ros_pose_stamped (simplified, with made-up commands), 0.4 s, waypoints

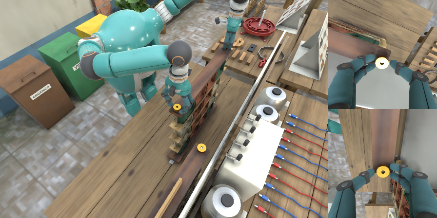R 541 -175 488, 0 0 -100, 96 30 0, 34, tips 0 -26 146, 12 25 146, -12 25 146. L 443 276 487, 0 0 -100, -51 86 0, 33, tips 0 26 145, 12 -25 146, -12 -25 146. Base. Camera 839 -498 1049, -46 40 -80, 68 73 -3
right_pose: {position: {x: 0.5406, y: -0.1748, z: 0.4880}, orientation: {x: 0.594, y: 0.805, z: 0.000, w: 0.000}}
right_gripper: {position: 0.0341}
right_thumb: {thumb_x: 0.0000, thumb_y: -0.0263, thumb_z: 0.1457}
right_index: {index_x: 0.0115, index_y: 0.0248, index_z: 0.1464}
right_middle: {middle_x: -0.0115, middle_y: 0.0249, middle_z: 0.1463}
left_pose: {position: {x: 0.4428, y: 0.2760, z: 0.4866}, orientation: {x: 0.262, y: -0.965, z: 0.000, w: 0.002}}
left_gripper: {position: 0.0335}
left_thumb: {thumb_x: 0.0000, thumb_y: 0.0259, thumb_z: 0.1452}
left_index: {index_x: 0.0115, index_y: -0.0246, index_z: 0.1461}
left_middle: {middle_x: -0.0115, middle_y: -0.0248, middle_z: 0.1463}
base: {forward: 0.0000, left: 0.0000, turn_left: 0.000}

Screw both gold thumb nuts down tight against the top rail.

right_pose: {position: {x: 0.5400, y: -0.1742, z: 0.4875}, orientation: {x: 0.595, y: 0.803, z: -0.001, w: 0.000}}
right_gripper: {position: 0.0200}
right_thumb: {thumb_x: 0.0000, thumb_y: -0.0213, thumb_z: 0.1457}
right_index: {index_x: 0.0115, index_y: 0.0166, index_z: 0.1464}
right_middle: {middle_x: -0.0115, middle_y: 0.0149, middle_z: 0.1463}
left_pose: {position: {x: 0.4424, y: 0.2764, z: 0.4871}, orientation: {x: 0.257, y: -0.967, z: 0.000, w: 0.002}}
left_gripper: {position: 0.0214}
left_thumb: {thumb_x: 0.0000, thumb_y: 0.0204, thumb_z: 0.1452}
left_index: {index_x: 0.0115, index_y: -0.0201, index_z: 0.1461}
left_middle: {middle_x: -0.0115, middle_y: -0.0198, middle_z: 0.1463}
base: {forward: 0.0000, left: -0.0002, turn_left: 0.000}
